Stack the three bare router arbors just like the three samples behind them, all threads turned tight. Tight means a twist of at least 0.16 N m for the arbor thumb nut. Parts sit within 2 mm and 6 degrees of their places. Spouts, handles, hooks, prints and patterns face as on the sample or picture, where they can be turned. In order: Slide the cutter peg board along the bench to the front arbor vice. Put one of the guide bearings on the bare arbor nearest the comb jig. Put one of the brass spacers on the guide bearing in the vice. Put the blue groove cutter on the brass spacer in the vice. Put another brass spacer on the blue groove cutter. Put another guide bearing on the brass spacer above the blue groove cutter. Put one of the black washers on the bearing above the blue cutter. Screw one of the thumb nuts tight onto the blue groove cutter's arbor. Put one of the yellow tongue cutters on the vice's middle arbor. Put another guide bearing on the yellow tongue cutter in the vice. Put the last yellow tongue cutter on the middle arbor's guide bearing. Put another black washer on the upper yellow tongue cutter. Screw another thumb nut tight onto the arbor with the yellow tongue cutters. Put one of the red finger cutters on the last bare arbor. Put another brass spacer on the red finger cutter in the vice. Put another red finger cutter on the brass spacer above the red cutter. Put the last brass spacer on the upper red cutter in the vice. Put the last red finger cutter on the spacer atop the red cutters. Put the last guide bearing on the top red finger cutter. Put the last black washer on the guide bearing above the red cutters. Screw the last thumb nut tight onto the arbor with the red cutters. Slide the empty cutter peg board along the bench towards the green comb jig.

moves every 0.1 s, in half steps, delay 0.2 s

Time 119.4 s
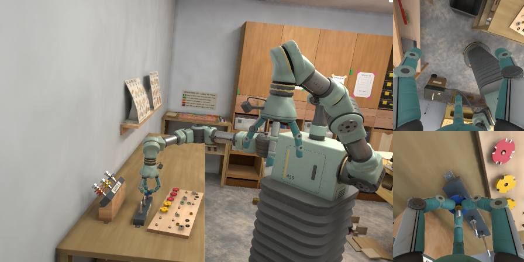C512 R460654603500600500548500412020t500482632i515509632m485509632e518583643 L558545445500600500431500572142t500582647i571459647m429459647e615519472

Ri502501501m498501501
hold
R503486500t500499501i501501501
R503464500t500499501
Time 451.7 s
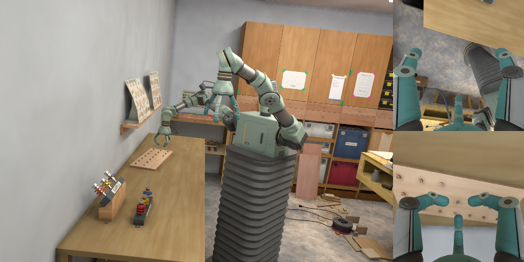C512 R464640778496600500450498413040t500472633i524514633m476514632e527549797 L534545572500600500431500572142t500582647i571459647m429459647e590519599

R569442497500500494500
R545464497
hold
hold
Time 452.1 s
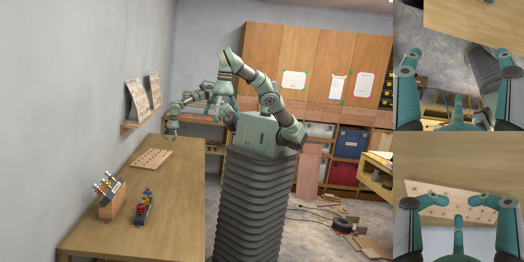C512 R476630778499600501450500413040t500472633i524514633m476514632e537540798 L534545572500600500431500572142t500582647i571459647m429459647e590519599

R504496501
hold
hold
hold
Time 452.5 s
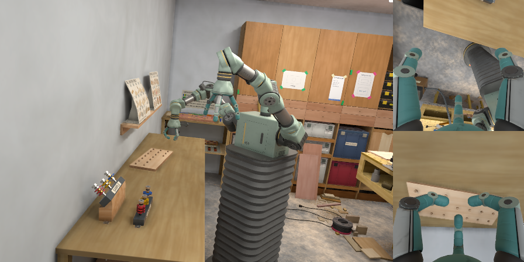C512 R477629778500600500450500413040t500472633i524514633m476514632e537539798 L534545572500600500431500572142t500582647i571459647m429459647e590520599

hold
hold
hold
hold
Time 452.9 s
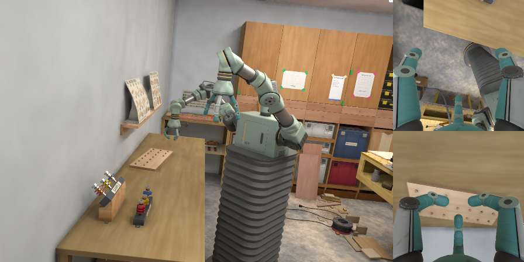C512 R477629778500600500450500413040t500472633i524514633m476514632e537539798 L534545572500600500431500572142t500582647i571459647m429459647e590519599

hold
hold
hold
hold
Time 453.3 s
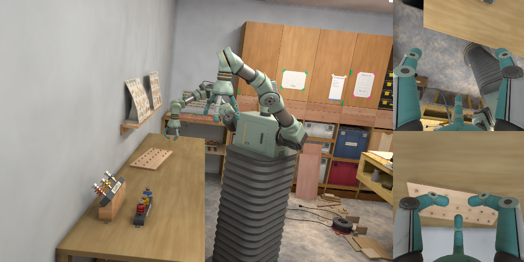C512 R477629778500600500450500413040t500472633i524514633m476514632e537539798 L534545572500600500431500572142t500582647i571459647m429459647e590519599

hold
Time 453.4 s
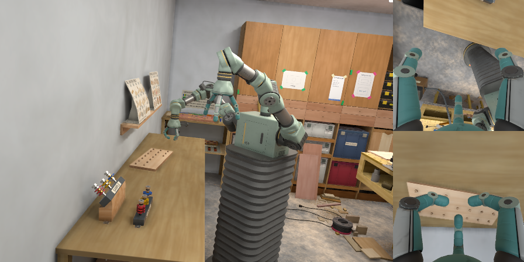C512 R477629778500600500450500413040t500472633i524514633m476514632e537539798 L534545572500600500431500572142t500582647i571459647m429459647e590519599

R503496500
done
